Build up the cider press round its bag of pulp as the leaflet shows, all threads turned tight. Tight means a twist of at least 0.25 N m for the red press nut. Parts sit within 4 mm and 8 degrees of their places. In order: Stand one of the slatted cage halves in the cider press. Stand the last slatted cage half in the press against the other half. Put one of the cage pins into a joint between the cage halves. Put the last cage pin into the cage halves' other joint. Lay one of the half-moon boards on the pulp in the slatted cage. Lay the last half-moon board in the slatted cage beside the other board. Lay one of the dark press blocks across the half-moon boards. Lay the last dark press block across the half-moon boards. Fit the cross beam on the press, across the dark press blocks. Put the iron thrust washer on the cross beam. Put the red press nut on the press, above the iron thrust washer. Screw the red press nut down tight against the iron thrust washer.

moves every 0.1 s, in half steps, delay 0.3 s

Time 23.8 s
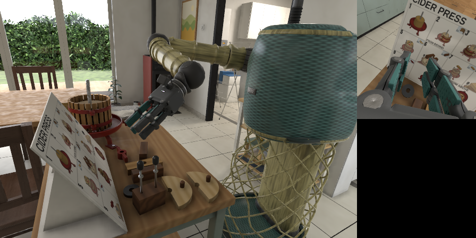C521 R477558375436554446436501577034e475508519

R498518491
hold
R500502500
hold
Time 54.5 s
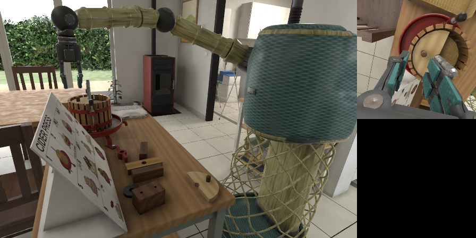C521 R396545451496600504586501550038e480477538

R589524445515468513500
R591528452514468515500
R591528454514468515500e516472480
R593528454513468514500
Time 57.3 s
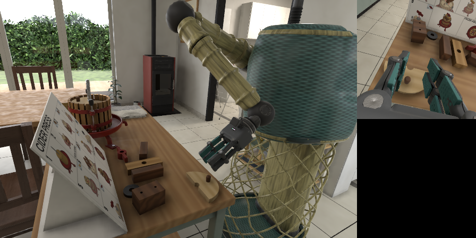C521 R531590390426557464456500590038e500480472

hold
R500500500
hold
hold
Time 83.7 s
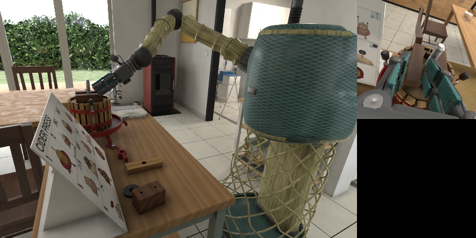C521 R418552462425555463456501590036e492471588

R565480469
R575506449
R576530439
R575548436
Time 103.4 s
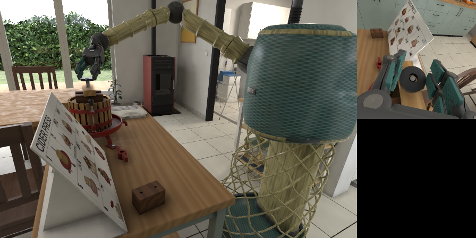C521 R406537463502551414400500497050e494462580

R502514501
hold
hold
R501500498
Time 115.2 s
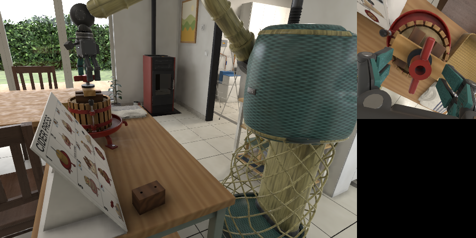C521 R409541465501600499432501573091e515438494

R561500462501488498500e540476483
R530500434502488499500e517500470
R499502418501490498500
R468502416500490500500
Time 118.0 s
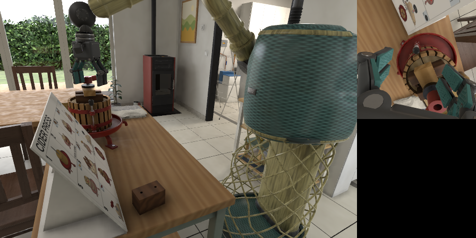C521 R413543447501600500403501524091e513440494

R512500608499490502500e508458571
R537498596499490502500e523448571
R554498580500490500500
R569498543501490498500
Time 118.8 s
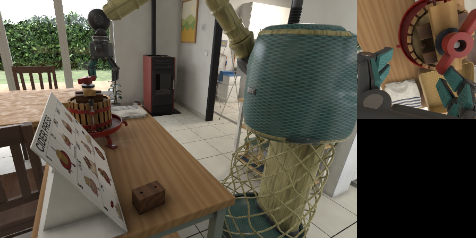C521 R420543477501600499400501509091e517428515

R505500404501490498500e493520452
R481502407500488500500e477534458
R462502424500488500500e466544465
R441502458500488500500
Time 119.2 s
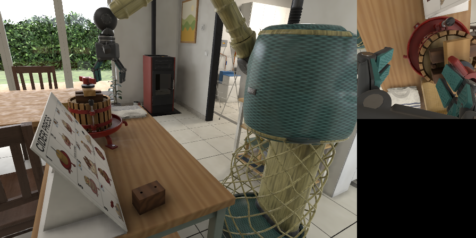C521 R429543463501600500400501500091e523425509

R430502490498490499500
R431502530498490499500
R442502564500488500500
R459500592499488502500
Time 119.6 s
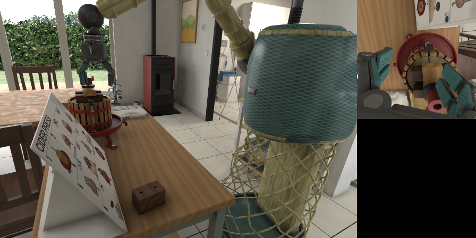C521 R418544450501600500400501491091e514436501

R477500602498490501500e486488571
R491500568e494490550
Re497496518
R501500496502500501500
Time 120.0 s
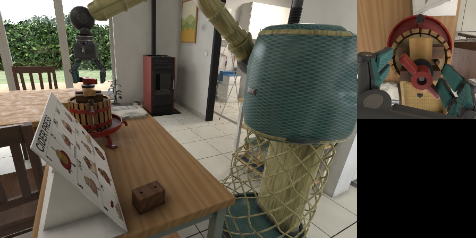C521 R408544464501600500401501484091e509439508

hold
R505498506
R513500541500496500500
R526500568500490500500
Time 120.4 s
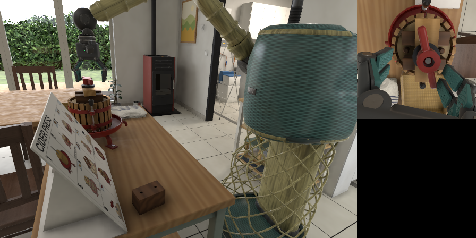C521 R408544470501600500402501482091e508437515

R549498562500488500500
R568498532500490500500
R572498488500490500500e539464509
R566498453502490499500e533474487
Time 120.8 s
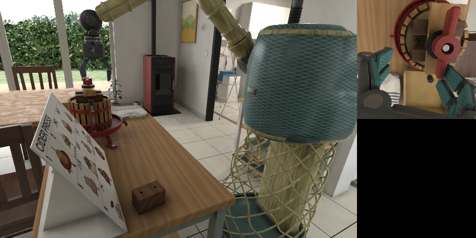C521 R411544480501600500403501477091e510434520

R551500425502488499500
R537500409501488498500
R515502406501488498500
R487502415500490500500
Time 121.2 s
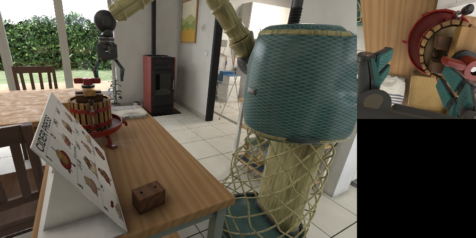C521 R426544476500600500405500470091e518426522

R457502440498490499500
R437502467498488499500e453548490
R425502507498488499500e448548514
R424502538500490500500e454540528
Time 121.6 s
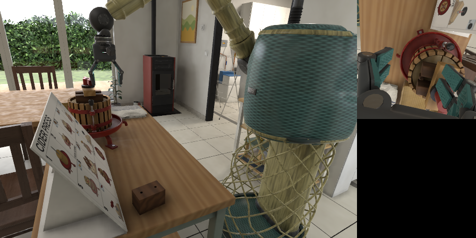C521 R427544457501600501407501462091e518428511

R445502553499490502500
R466500551499486502500
R475494528499478502500
R475492501500466500479
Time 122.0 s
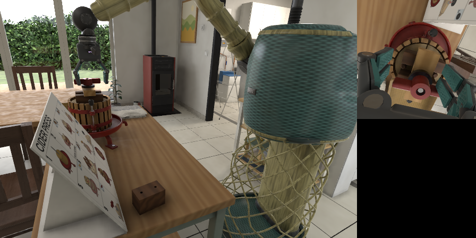C521 R412545460502600500411502455091e508438512

R484498491500446500500
R495500494500426500464
R500498500500418500500
R502498501500424500500e482514539
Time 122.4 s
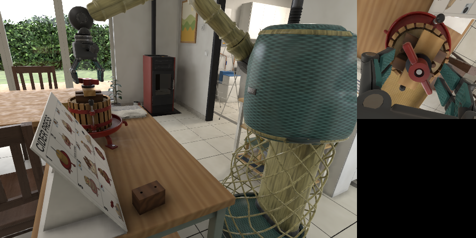C521 R406544464501600500423501437076e504441518

R500502500500452500500
R500500500500482500500
hold
R502498499500500500460
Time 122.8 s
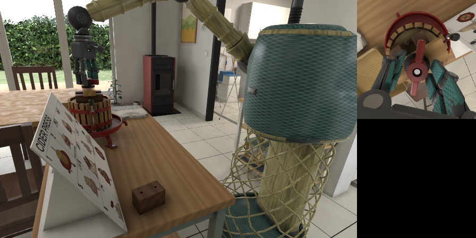C521 R406544464501600501468501405050e500444524

R501500498500502500460
R500500500500502500460
R499500502500500500468
R499500502500506500500
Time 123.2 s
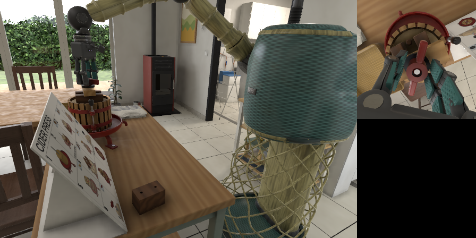C521 R406544464501600501472501404036e499444526

R501500502500542500500
R502500501500580500500
R502500501502598501500
R502500501502598501500e520488454
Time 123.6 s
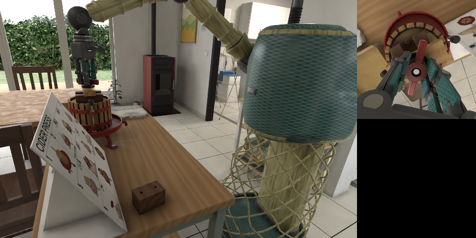C521 R406544463501600501466501406031e499445526

R502500501502582501500
R501500502502562501500
R501500502502536501500
hold
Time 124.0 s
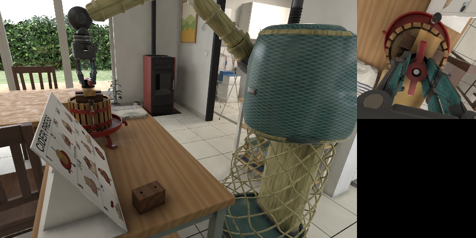C521 R406544463501600499414500449031e503442517

hold
R502500501501506498525
hold
hold
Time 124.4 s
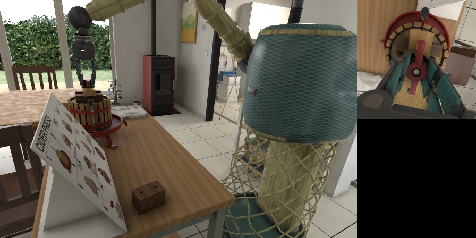C521 R406544464500600500406500466031e505441513

R500498500
R500496500
R500482500
R504466501500500500540
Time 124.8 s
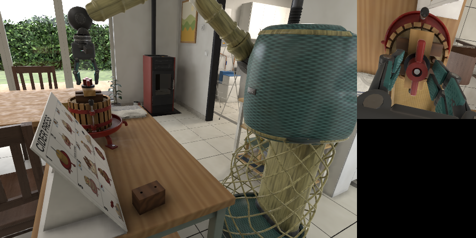C521 R406544464501600500405501468057e505441513

R521448506500500500540
R538440513500500500540
R558442521500500500537e552440530
R573452528500500500500e558434536
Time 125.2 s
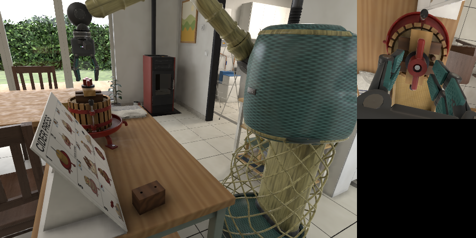C521 R407538464501600500405501469074e508437514

R573460530e561438534
R566464525e556448529
R551474519
R532482511
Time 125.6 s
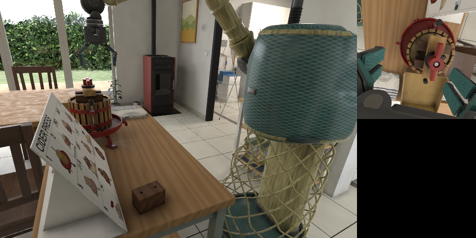C521 R419528469501600500405500469111e517427518

R515492506
hold
hold
hold
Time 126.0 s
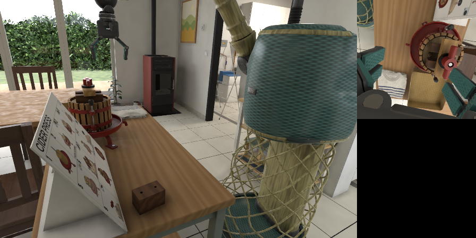C521 R429523473501600500405501469111e527418523

hold
hold
hold
hold
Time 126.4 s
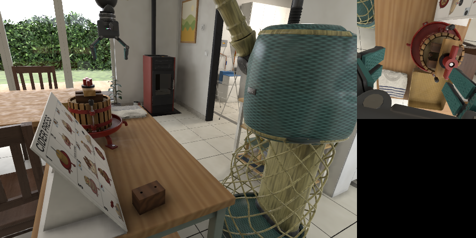C521 R429523473501600500405501469111e527418523

hold
hold
hold
hold
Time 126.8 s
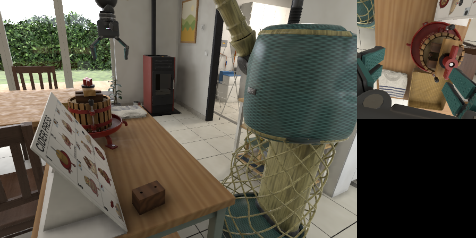C521 R429523473501600500405501469111e527418523

hold
hold
hold
hold
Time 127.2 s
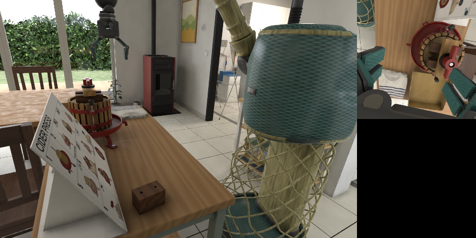C521 R429523473501600500405501469111e527418523

done
